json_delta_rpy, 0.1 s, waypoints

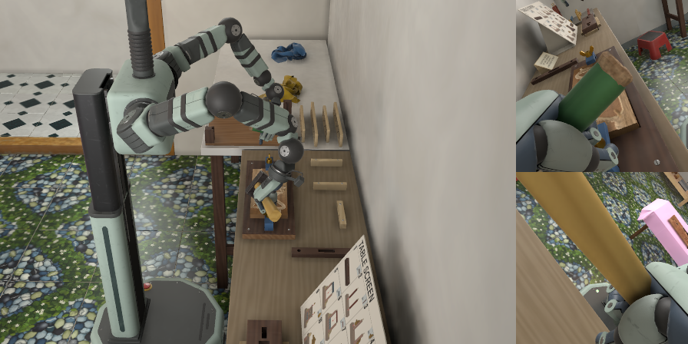R 437 -298 199, 21 -9 -97, -97 -17 -19, 0, tips -7 33 102, 17 33 55, 5 33 55, -8 30 50. L 404 273 108, -37 -18 -91, -25 96 -9, 0, tips 10 -37 102, 16 -32 59, 4 -31 57, -8 -30 49. Base. Camera 422 -1638 1217, -1 84 -54, 100 1 0

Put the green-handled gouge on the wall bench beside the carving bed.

{"right": {"position": {"x": 0.6, "y": -53.2, "z": -59.8}, "rotation": {"roll": -1.1, "pitch": 8.3, "yaw": -7.5}, "thumb": {"thumb_x": 0.4, "thumb_y": 2.5, "thumb_z": -0.4}, "index": {"index_x": 0.6, "index_y": 2.5, "index_z": -2.0}, "middle": {"middle_x": 0.0, "middle_y": 1.9, "middle_z": -3.6}, "ring": {"ring_x": 0.5, "ring_y": 2.4, "ring_z": -4.9}}, "left": {"position": {"x": 10.3, "y": 36.0, "z": -16.3}, "rotation": {"roll": 5.9, "pitch": -8.6, "yaw": -11.7}, "thumb": {"thumb_x": 0.4, "thumb_y": -2.3, "thumb_z": -0.6}, "index": {"index_x": 0.7, "index_y": -0.2, "index_z": -2.8}, "middle": {"middle_x": 0.0, "middle_y": -2.0, "middle_z": -3.2}, "ring": {"ring_x": -0.1, "ring_y": -2.8, "ring_z": -0.9}}, "base": {"forward": 0.2, "left": -0.1, "turn_left": 0.0}}
